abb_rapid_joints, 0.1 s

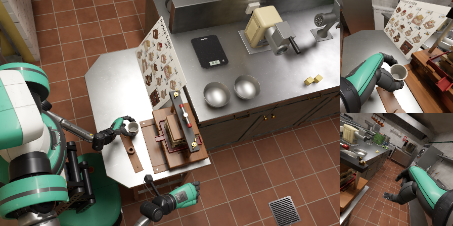R joints 39 83 -45 121 -141 34 -119, 519 -288 305, 41 20 -89, 91 0 42, 28, tips 15 17 124, 15 77 126, 7 43 74, -10 40 66, -21 39 60. L joints -8 12 -45 111 -53 -86 140, 388 97 78, 71 -15 -69, -20 -98 0, 46, tips 15 -15 124, 24 -77 125, 6 -77 125, -10 -43 56, -22 -42 51. Torso joints 418. Base. Camera 287 -432 1424, 20 37 -90, 95 -30 9
T_ROB_R: MoveAbsJ [38.8,83.2,-45.5,120.9,-140.8,34.0,-118.7], vmax, fine, tool0;
T_ROB_R: g_MoveTo 27.9;
T_ROB_R: Set_thumb [15.0,17.2,124.4];
T_ROB_R: Set_index [14.6,77.0,125.8];
T_ROB_R: Set_middle [6.5,43.3,74.4];
T_ROB_R: Set_ring [-9.9,40.3,66.2];
T_ROB_R: Set_little [-21.0,39.3,59.7];
T_ROB_L: MoveAbsJ [-8.0,12.4,-44.8,111.3,-52.8,-86.0,139.6], vmax, fine, tool0;
T_ROB_L: g_MoveTo 46.1;
T_ROB_L: Set_thumb [15.2,-15.5,124.3];
T_ROB_L: Set_index [24.1,-76.5,125.4];
T_ROB_L: Set_middle [6.5,-76.5,125.4];
T_ROB_L: Set_ring [-10.0,-42.6,55.8];
T_ROB_L: Set_little [-22.0,-41.6,50.7];
Set_torso [417.8];
Set_base [0.0,0.0,0.0];

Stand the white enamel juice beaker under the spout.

T_ROB_R: MoveAbsJ [38.8,83.3,-45.5,121.0,-140.8,33.9,-118.7], vmax, fine, tool0;
T_ROB_R: g_MoveTo 28.1;
T_ROB_R: Set_thumb [15.2,17.9,124.4];
T_ROB_R: Set_index [14.6,76.8,125.9];
T_ROB_R: Set_middle [6.5,43.3,73.7];
T_ROB_R: Set_ring [-9.9,40.1,65.8];
T_ROB_R: Set_little [-20.7,39.3,59.8];
T_ROB_L: MoveAbsJ [-1.8,5.3,-49.1,102.6,-53.8,-88.9,140.8], vmax, fine, tool0;
T_ROB_L: g_MoveTo 31.2;
T_ROB_L: Set_thumb [16.4,-29.8,122.5];
T_ROB_L: Set_index [23.5,-68.9,124.3];
T_ROB_L: Set_middle [6.2,-68.8,123.8];
T_ROB_L: Set_ring [-10.5,-42.1,56.3];
T_ROB_L: Set_little [-21.7,-41.6,50.6];
Set_base [-0.1,0.0,0.0];
